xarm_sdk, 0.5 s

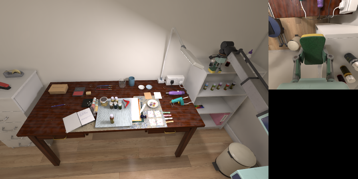R 911 -49 368, 0 1 -100, 100 -5 0, 50. Base. Camera -47 849 1004, 75 -12 -65, -12 -99 3
arm.set_servo_cartesian([911.3, -49.0, 367.9, -179.9, -0.3, 87.3])
arm.set_gripper_position(443)
base.move(0.0, 0.0, 0.0)

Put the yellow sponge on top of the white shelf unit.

arm.set_servo_cartesian([983.1, -157.2, 367.1, -180.0, -0.1, 87.3])
arm.set_gripper_position(433)
base.move(0.0, 0.3, 0.0)
